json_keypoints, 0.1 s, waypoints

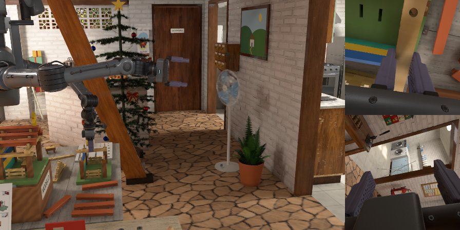R 754 -559 1499, 87 -49 -10, 3 -14 99, 94. L 436 71 997, 0 0 -100, -21 -98 0, 23. Base. Camera 131 -1899 1692, 37 89 -25, 92 -39 -1
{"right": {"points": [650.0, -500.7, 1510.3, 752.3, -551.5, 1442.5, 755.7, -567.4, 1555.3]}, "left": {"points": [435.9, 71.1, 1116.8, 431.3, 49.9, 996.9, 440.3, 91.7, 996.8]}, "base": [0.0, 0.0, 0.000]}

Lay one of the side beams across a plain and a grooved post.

{"right": {"points": [649.6, -501.0, 1509.9, 752.5, -551.2, 1442.4, 755.3, -567.6, 1555.2]}, "left": {"points": [436.2, 53.2, 1107.0, 433.7, 43.4, 987.0, 438.5, 62.8, 986.9]}, "base": [-0.3, 0.1, -0.001]}
